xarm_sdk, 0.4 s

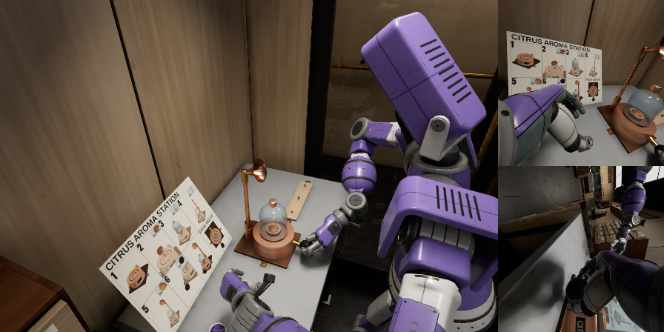R 299 -55 912, 72 8 -69, 3 99 13, 39, tips 19 19 124, 23 74 125, 7 73 125, -10 43 56. L 396 217 1014, -7 -71 -70, -100 9 0, 44, tips 15 -17 124, 24 -76 125, 6 -76 125, -10 -40 66. Base. Camera 139 681 1749, 37 -74 -55, -91 -41 -5
right.set_servo_cartesian([299.1, -54.8, 911.6, 169.1, 45.1, 170.8])
right.set_gripper_position(348)
right.move_thumb(18.9, 19.2, 124.3)
right.move_index(23.2, 74.4, 125.3)
right.move_middle(6.5, 72.8, 124.6)
right.move_ring(-9.8, 42.9, 55.5)
left.set_servo_cartesian([396.4, 217.4, 1013.7, 180.0, -45.3, -95.4])
left.set_gripper_position(393)
left.move_thumb(15.4, -16.9, 123.9)
left.move_index(23.7, -76.2, 124.9)
left.move_middle(5.9, -76.4, 124.7)
left.move_ring(-10.1, -40.5, 66.0)
base.move(0.0, 0.0, 0.0)

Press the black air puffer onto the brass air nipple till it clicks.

right.set_servo_cartesian([295.6, -55.6, 910.1, 169.0, 45.3, 170.6])
right.set_gripper_position(278)
right.move_thumb(18.0, 18.7, 124.2)
right.move_index(22.5, 74.7, 125.5)
right.move_middle(6.3, 73.3, 125.0)
right.move_ring(-9.8, 43.0, 55.5)
left.set_servo_cartesian([396.7, 217.2, 1013.2, 180.0, -45.3, -95.4])
left.set_gripper_position(394)
left.move_thumb(15.5, -17.4, 123.9)
left.move_index(23.7, -76.0, 124.9)
left.move_middle(5.9, -75.8, 124.7)
left.move_ring(-10.1, -40.7, 65.4)
base.move(-0.2, 0.0, 0.0)
